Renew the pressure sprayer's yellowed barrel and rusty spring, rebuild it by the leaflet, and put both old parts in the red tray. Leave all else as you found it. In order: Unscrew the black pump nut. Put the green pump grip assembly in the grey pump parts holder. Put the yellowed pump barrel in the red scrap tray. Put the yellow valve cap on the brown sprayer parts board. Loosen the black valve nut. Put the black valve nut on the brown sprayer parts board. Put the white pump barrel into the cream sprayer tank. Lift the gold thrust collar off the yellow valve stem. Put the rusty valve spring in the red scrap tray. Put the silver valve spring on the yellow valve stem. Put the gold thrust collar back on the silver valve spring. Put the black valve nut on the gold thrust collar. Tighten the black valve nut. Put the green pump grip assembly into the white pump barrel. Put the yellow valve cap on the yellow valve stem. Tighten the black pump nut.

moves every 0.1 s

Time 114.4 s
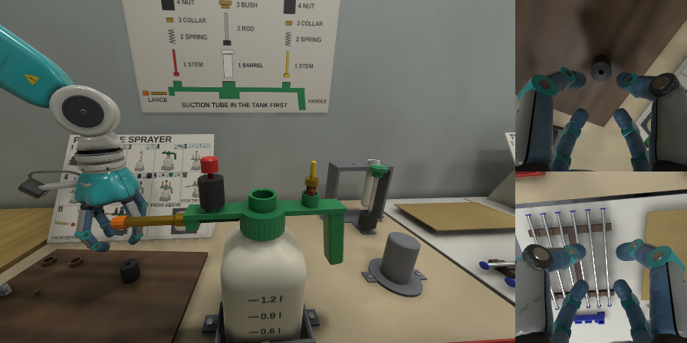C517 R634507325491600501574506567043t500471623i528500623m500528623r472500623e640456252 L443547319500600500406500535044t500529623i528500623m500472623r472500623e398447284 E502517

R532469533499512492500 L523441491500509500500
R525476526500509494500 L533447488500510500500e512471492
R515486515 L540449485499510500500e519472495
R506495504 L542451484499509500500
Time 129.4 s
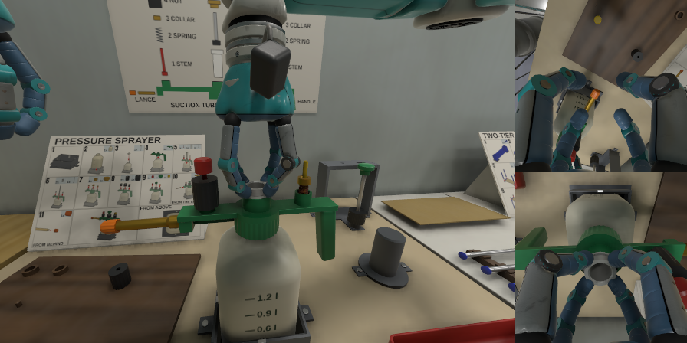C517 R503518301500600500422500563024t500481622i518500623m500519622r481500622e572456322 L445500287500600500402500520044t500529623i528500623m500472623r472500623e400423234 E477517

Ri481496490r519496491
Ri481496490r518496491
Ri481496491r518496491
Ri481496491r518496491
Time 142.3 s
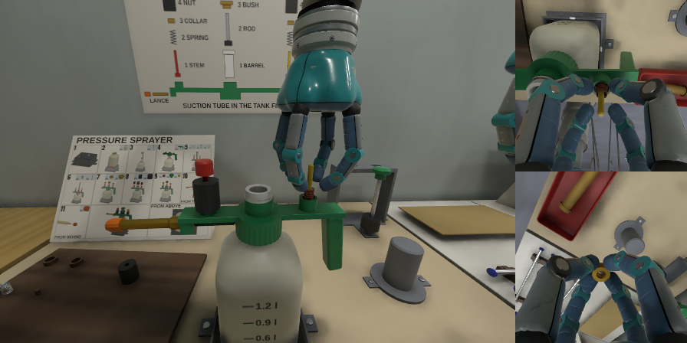C517 R573507292500600500514500599012t500488623i512500623m500513623r487500623e624453240 L520516300500600500566500575026t500520624i519500623m500480623r481500623e453439312 E522517

L500507499
hold
hold
Rt500508495i491499495r509499496
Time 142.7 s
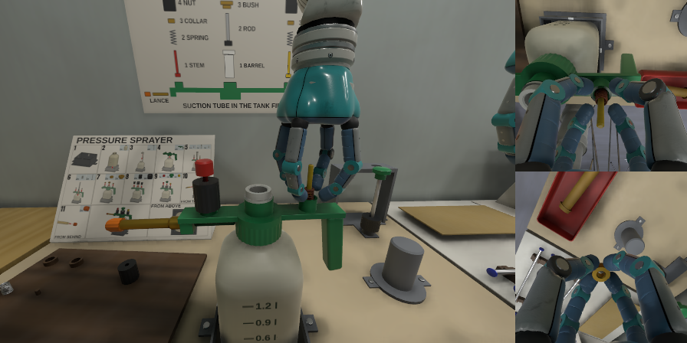C517 R573507292500600500514500599012t500488623i512500623m500513623r487500623e624453240 L520519300500600500566500575026t500520624i519500623m500480623r481500623e453440313 E522517

Lt500495500i496500500m500504500r504500500
Lt500494500i495500500m500505500r505500500
Ri491499496r509499496 L499499499t500494500i495500500m500505500r505500500
Lt500494500i495500500m500505500r505500500
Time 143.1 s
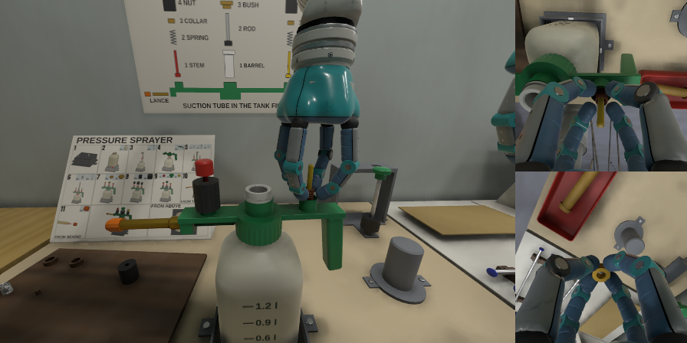C517 R573507292500600500514500599012t500488623i512500623m500513623r487500623e624453240 L520518300500600500566500575017t500514624i515500623m500484623r485500623e453440313 E522517

Lt500494500i495500500m500505500r505500500
Lt500494500i495500500m500505500r506500500
Lt500499500i494500500m500501500r506500500
Lt500497499i498500499m500503499r503500499
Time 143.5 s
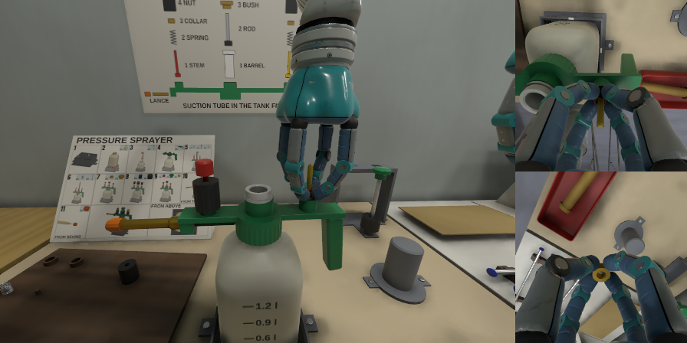C517 R573507292500600500514500599012t500488623i512500623m500513623r487500623e624453240 L520519300500600500566500575010t500510625i511500624m500487624r488500624e453440313 E522517

Lt500493497i493500496m500508496r507500496
Lt500490494i489500493m500513493r512500492
L500498499t500491495r512500493
L500494499r511500494
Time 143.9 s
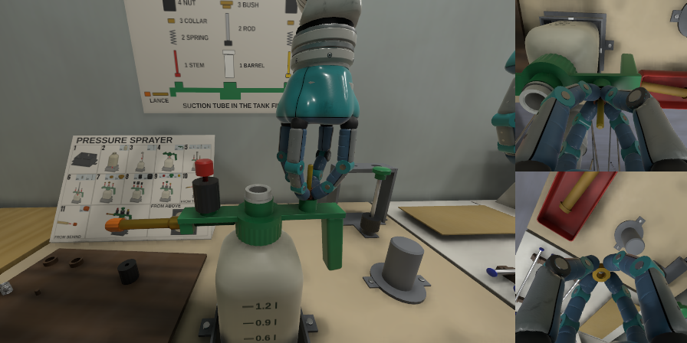C517 R573507292500600500514500599012t500488623i512500623m500513623r487500623e624453240 L520519300500600500566500575007t500508623i510500623m500487624r489500623e453440313 E522517

L500488499t500493496m500512494
L499481499
L499475499
L500472499
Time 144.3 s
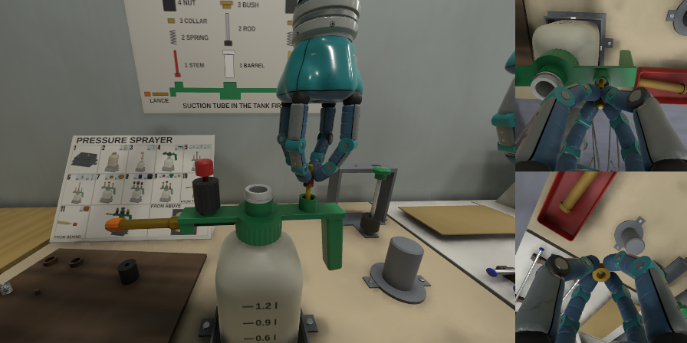C517 R573507292500600500514500599012t500488623i512500623m500513623r487500623e624453240 L520512300500600500566500575007t500508623i510500623m500487624r489500623e452437312 E522517

L501471499
L504475496500500499500
L508483492500500498500
L516499485500500497500
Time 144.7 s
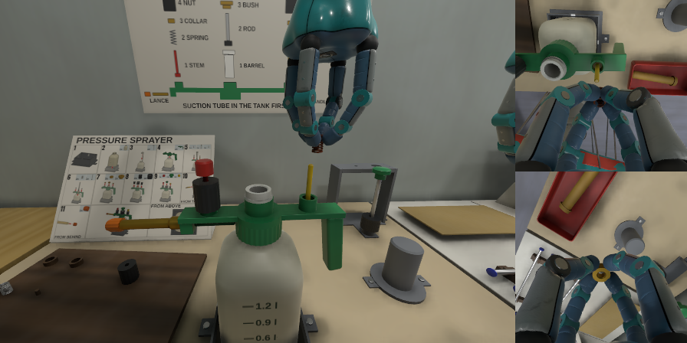C517 R573507292500600500514500599012t500488623i512500623m500513623r487500623e624453240 L522502298502600500566499575007t500508623i510500623m500487624r489500623e451433310 E522517

L525515478500501497500e526503495
L531530473500501496500
L534540471501501495500
L534546471501500494500i490499495r510499495
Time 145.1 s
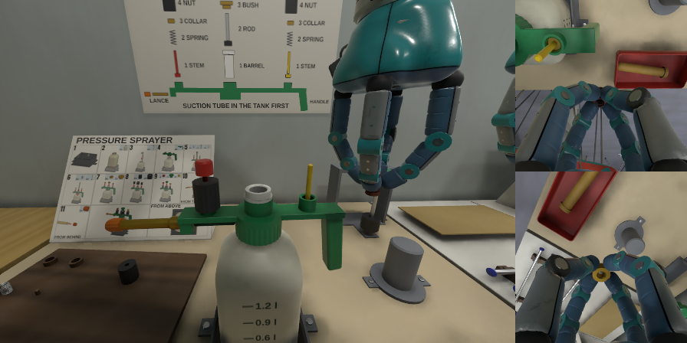C517 R573507292500600500514500599012t500488623i512500623m500513623r487500623e624453240 L535514288507600500567495574007t500508623i510500623m500487624r489500623e465437307 E522517

L532547471500500494500i491499495r510499495
L531548472500501494500i491499495r510499495
L530549474501501494500i491499495r510499495
L527547476501501494500i490498495m500513493r510498494
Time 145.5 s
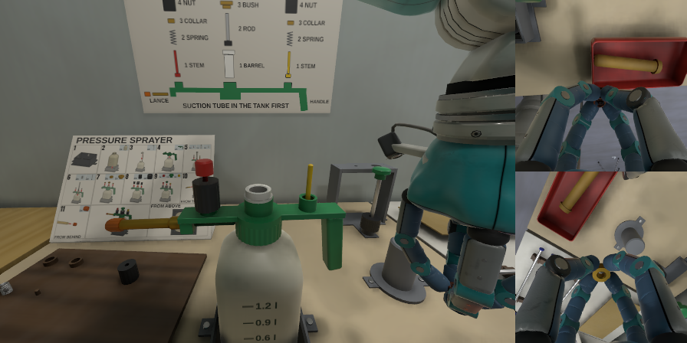C517 R573507292500600500514500599012t500488623i512500623m500513623r487500623e624453240 L549535276515599500567489573007t500508623i510500623m500487624r489500623e482449303 E522517

L524543477500501495500i490498495r510498494
L519534482500500496500i491498495r510498494e522530489
L514524487501500497500i490498495r510498495e513527494
L507511493t500494497i490498495r510498495e506518498
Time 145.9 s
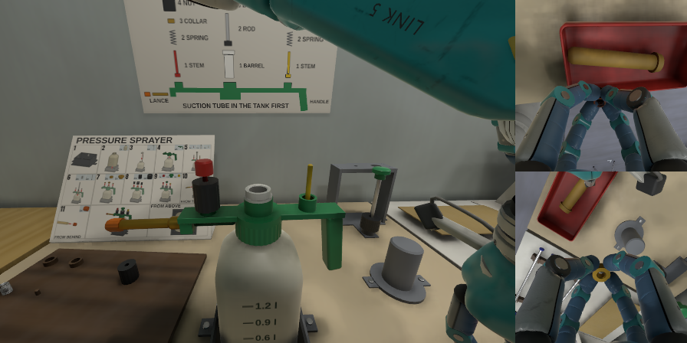C517 R573507292500600500514500599012t500488623i512500623m500513623r487500623e624453240 L557550268520598501567486573007t500508623i510500623m500488624r489500623e491461299 E522517

L502503497i490498495r510498495e501506500
Li490498495r510498495
Li490498495r510498495
L499500499i490498495r510498495
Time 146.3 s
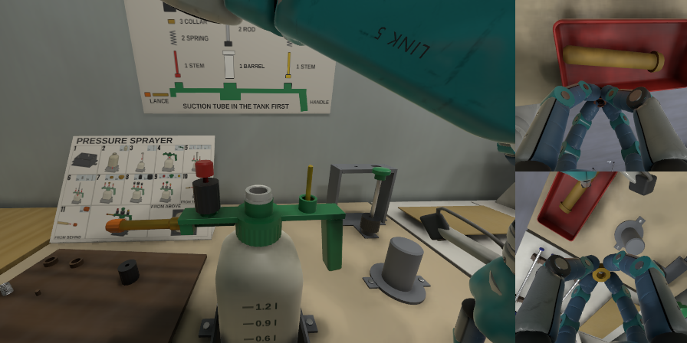C517 R573507292500600500514500599012t500488623i512500623m500513623r487500623e624453240 L558552268521598501567485573007t500509623i510500623m500488623r489500623e492463298 E522517

L499509497i490498495r510498495e500513502
L499520493500501500500i490498495r510498495e502526501
L499525493i490498495r510498495e503526499
Rt500507497i491499496r510499496 L499524495500501500500i490498495r510498495e503524498
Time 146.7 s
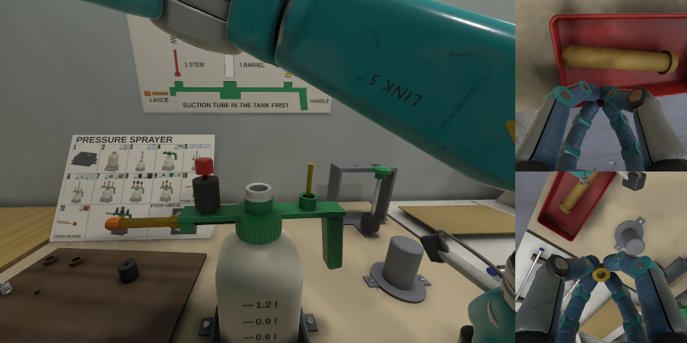C517 R573506292500600500514500599012t500488623i512500623m500513623r487500623e624453240 L558559266521598500567485572007t500509623i510500623m500488623r489500623e493470298 E522517

L500517498i490498495r510498495e501519499
L499512498i490498495r510498495
L500508499i490498495r510498495
L500506499i490498495r510498495
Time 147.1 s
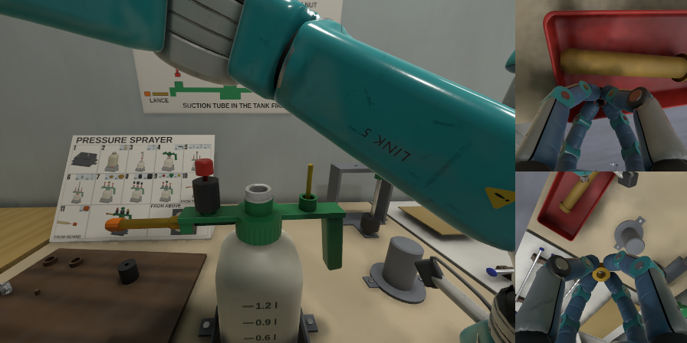C517 R573506292500600500514500599012t500488623i512500623m500513623r487500624e624453240 L558565265521598500568485572007t500509623i510500623m500488623r489500623e493477298 E522517

L499503500i490498495r510498495
Li490498495r510498495
L500499499i490498495r510498495
Li490498495r510498495
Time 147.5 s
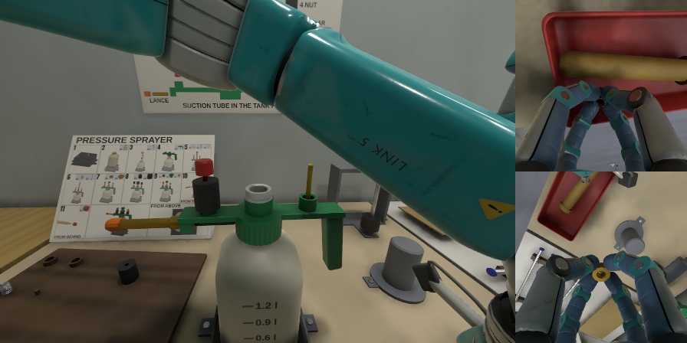C517 R573506292500600500514500599012t500488623i512500623m500513623r487500624e624453240 L558566265521598500568485572007t500509623i510500623m500488623r489500623e493477298 E522517

Lt500495498i493498496m500510495r508498496
Lt500498499i497499499m500504498r503499499
Lt500501500i501500500m500499500r499500500
Lt500502500i502500500m500498500r498500500
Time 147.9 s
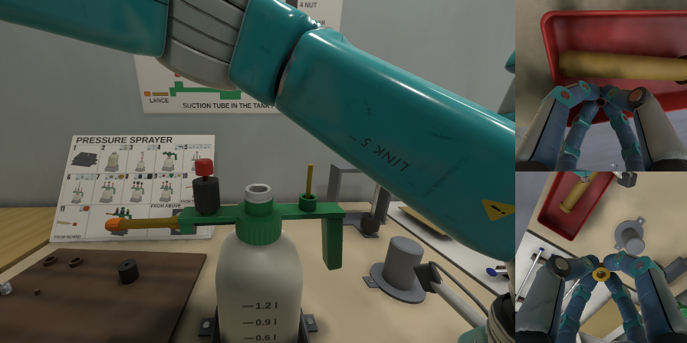C517 R573506292500600500514500599012t500488623i512500623m500513623r487500624e624453240 L558566265521598500568485572010t500510624i511500623m500487624r488500624e493477298 E522517

Lt500503500i503500500m500497500r497500500
Lt500504500i504500500m500496500r496500500
Rr510499495 Lt500505500i504500500
Lm500499500r498500500
